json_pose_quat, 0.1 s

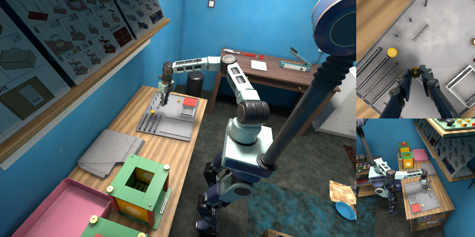R 543 -288 114, 9 -4 -100, -43 -90 0, 22. Base. Camera 210 686 928, 16 -71 -68, -96 -28 7
{"arm": {"position": [0.543, -0.288, 0.114], "rotation": [0.010, 0.974, -0.221, 0.049], "gripper": 0.022}, "base": [0.000, 0.000, 0.000]}

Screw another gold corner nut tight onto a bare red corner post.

{"arm": {"position": [0.538, -0.222, 0.131], "rotation": [0.001, 0.989, -0.141, 0.043], "gripper": 0.009}}
